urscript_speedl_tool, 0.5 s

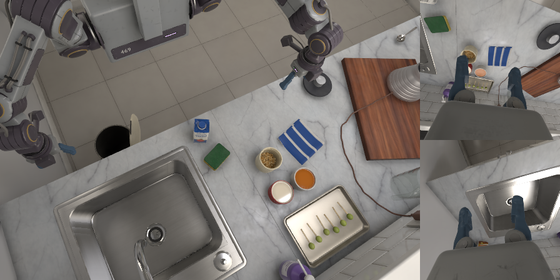R -367 723 186, 0 100 0, 88 0 47, 72. L 320 647 427, 0 100 0, 88 0 48, 72. Base. Camera 1902, 9 94 33, 100 -9 0

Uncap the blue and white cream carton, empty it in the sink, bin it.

speedl(in_tool([0.000, 0.000, 0.000, 0.00, 0.00, 0.00]), a=5) # right
rq_move(0) # right
speedl(in_tool([0.000, 0.000, 0.000, 0.00, 0.00, 0.00]), a=5) # left
rq_move(0) # left
set_base([0.010, -0.031, 0.000])
